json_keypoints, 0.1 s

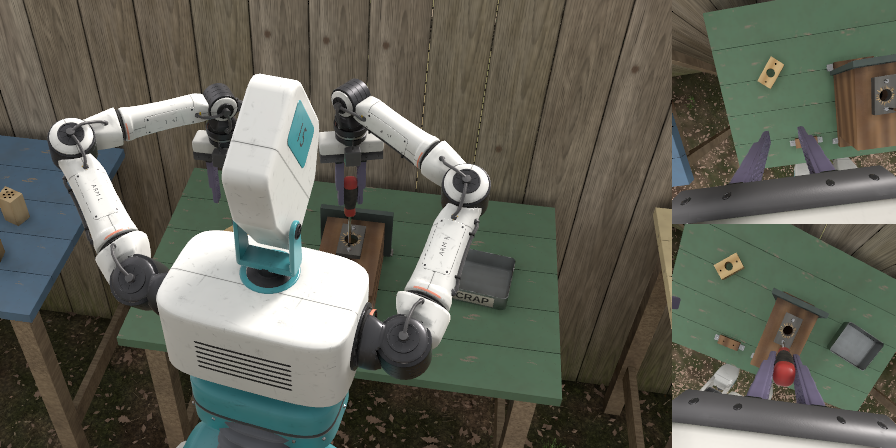R 482 -20 302, 0 -1 -100, 40 -92 1, 29. L 450 250 256, 0 0 -100, 13 -99 0, 50. Base. Camera -804 -384 1489, 69 21 -69, 30 -95 0
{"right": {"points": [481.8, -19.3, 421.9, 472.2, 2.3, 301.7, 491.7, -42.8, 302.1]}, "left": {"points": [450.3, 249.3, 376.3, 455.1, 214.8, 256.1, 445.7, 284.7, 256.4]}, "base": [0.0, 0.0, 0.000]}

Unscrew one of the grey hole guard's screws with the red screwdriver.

{"right": {"points": [481.6, -19.4, 423.9, 481.3, -10.3, 303.9, 481.1, -30.3, 304.0]}, "left": {"points": [449.8, 249.4, 376.7, 454.7, 214.9, 256.6, 445.2, 284.8, 256.8]}, "base": [-0.1, 0.0, 0.000]}
